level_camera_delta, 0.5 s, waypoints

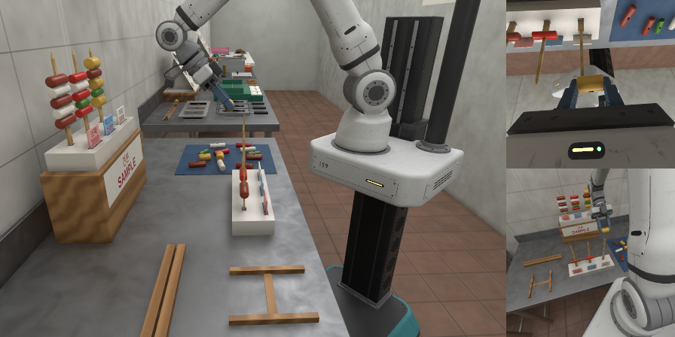R -65 197 915, 62 78 7, -12 0 99, 41. Base. Camera 451, 1 39 92, 100 -1 0

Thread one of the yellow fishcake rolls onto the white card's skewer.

R506492486501507499492 B500500500
